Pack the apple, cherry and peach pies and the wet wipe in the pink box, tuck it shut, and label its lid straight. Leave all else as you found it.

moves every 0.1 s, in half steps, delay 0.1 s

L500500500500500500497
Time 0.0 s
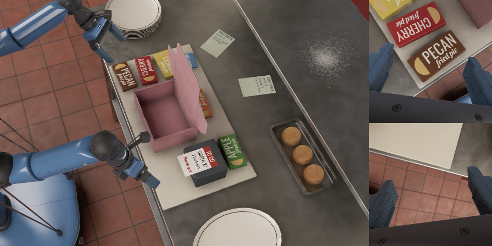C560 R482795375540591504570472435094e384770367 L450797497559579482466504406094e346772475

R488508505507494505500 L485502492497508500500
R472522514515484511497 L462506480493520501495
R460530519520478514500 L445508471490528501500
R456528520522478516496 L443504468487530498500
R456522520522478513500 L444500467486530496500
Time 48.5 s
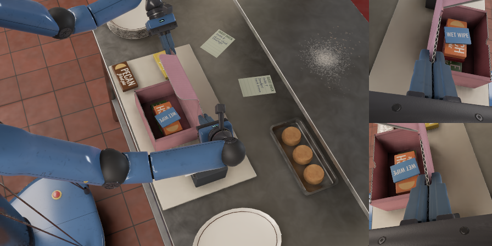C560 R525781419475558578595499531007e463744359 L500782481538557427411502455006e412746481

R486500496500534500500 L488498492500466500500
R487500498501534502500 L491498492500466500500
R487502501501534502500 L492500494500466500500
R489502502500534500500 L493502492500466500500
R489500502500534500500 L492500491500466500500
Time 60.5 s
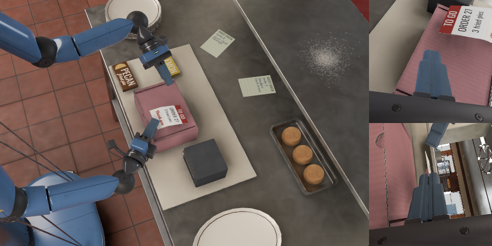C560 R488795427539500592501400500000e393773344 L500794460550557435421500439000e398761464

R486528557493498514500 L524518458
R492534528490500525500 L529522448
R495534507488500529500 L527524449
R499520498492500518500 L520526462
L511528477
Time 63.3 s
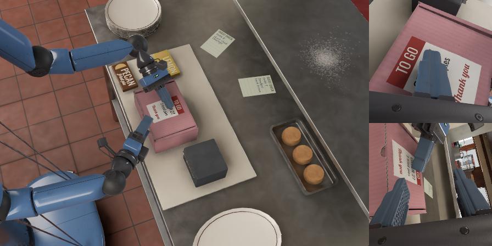C560 R482786415537516592519402509066e383772342 L497804442550557435421501439000e392766456

R501478480 L449506478
R501488492 L451504477
L452502481500500500510
L467484499500500500506
L483464520498500501525
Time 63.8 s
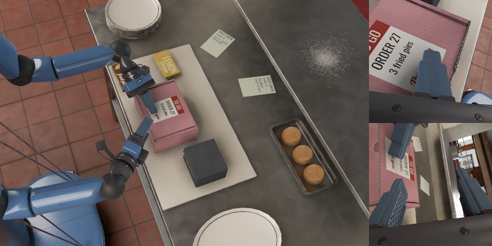C560 R483782412537515592519402509066e383772343 L485803438551557436421501439000e379770452

L490458543
L489460560501502502540
L487464570500504500540
L487468573500502500540
R500500500 L487472567500502500540
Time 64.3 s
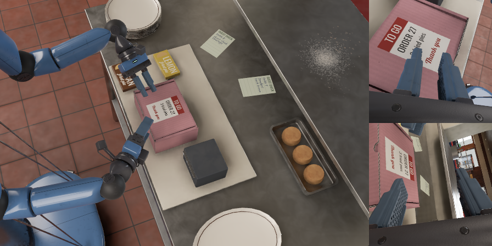C560 R483783412537515592519402509066e383772343 L482793454550557435420500440039e381769458

L488476556500502500540
L492482539500500500527
L495488525
L499494511
L500498503
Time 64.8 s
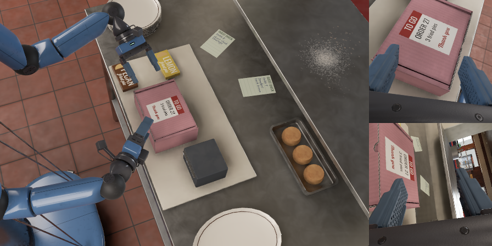C560 R483783412537515592519402509066e383772343 L480789464549557435420500440080e383768462

hold
hold
hold
hold
hold
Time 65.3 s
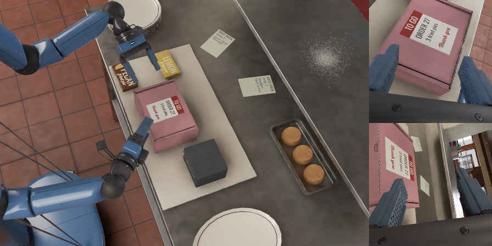C560 R483783412537515592519402509066e383772343 L480789464549557435420500440080e383768462

hold
hold
hold
hold
hold
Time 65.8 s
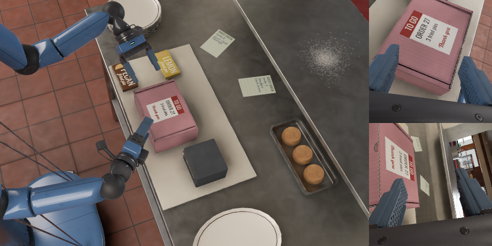C560 R483783412537515592519402509066e383772343 L480789464549557435420500440080e383768462

done
